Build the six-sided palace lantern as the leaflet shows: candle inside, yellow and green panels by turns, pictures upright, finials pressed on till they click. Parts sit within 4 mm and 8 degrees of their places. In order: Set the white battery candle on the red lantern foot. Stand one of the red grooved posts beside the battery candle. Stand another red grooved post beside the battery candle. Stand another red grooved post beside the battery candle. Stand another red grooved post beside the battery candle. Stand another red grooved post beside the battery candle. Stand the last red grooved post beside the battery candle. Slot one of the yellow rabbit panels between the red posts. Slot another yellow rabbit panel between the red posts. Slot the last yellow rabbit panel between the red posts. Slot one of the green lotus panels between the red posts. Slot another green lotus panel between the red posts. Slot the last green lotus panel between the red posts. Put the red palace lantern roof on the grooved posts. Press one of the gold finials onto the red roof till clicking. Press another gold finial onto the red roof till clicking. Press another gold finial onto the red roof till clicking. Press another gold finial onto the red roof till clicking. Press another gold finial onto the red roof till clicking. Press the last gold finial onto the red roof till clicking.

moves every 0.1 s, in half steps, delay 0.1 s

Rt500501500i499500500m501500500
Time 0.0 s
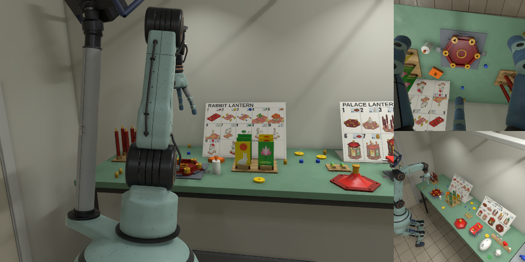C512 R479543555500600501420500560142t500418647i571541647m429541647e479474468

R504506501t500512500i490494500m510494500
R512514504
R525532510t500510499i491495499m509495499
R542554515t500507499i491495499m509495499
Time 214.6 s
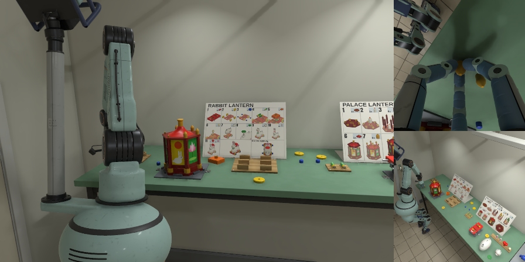C512 R407612567500600500504500600010t500489646i512507646m488507646e432477527

R504476501499502502500i470483476m530483476
R516454502499508502500t500523485
R533436503500512500500
R553430506500518500500
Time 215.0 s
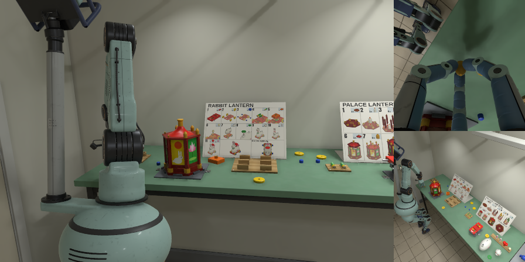C512 R410603568499600500509500600010t500489646i512507646m488507646e436473518

R571432510500524500500
R577436515501528498500
R577436515500530497500
R577436515498532499500
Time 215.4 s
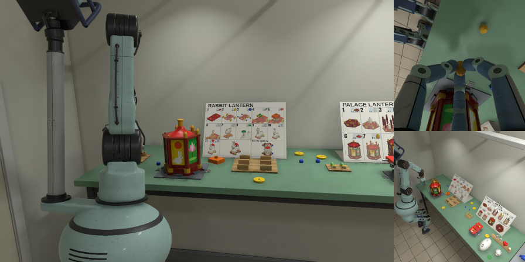C512 R424590570499600501526499596010t500489646i512507646m488507646e441470508

R579436516498532499500
R580436515500532497500
R579438509500530497500
R583440501500530497500
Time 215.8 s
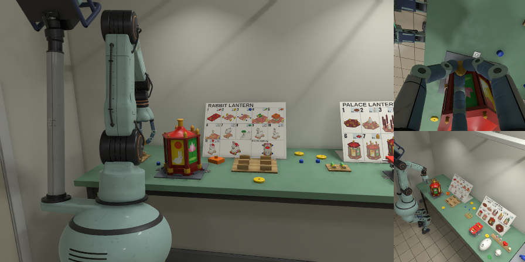C512 R442576572499600501549500587010t500489646i512507646m488507646e442469498

R582448496498528499500
R581458487498522499500
R572472483500516497500
R558482482500512497500
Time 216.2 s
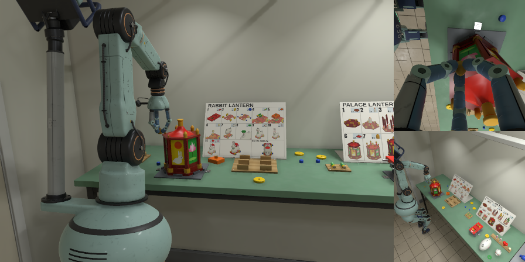C512 R461565570499600501565500576010t500489646i512507646m488507646e438468493

R540488485498508499500
R522494492
R510498497
R504500498500500497500
